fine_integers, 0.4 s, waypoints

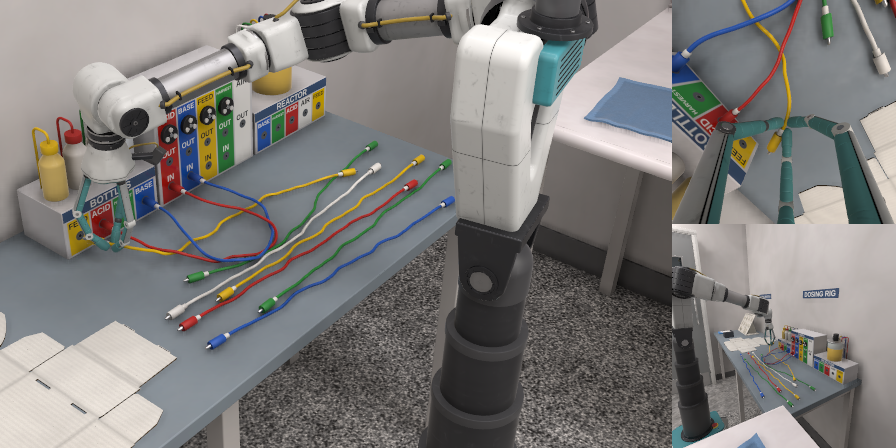R 660 48 846, 8 -2 -100, -24 97 -3, 6, tips 0 -7 200, 8 6 200, -7 9 199. Base. Camera -275 1092 1795, 37 -75 -55, -89 -46 3
66021,4796,84558,-3793,30436,-378,622,0,-660,20014,781,647,20021,-727,927,19890,0,0,0

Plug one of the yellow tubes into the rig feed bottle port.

65920,4551,83299,1418,30425,-289,0,0,761,19499,-723,-454,19320,172,-75,19389,-1,7,0
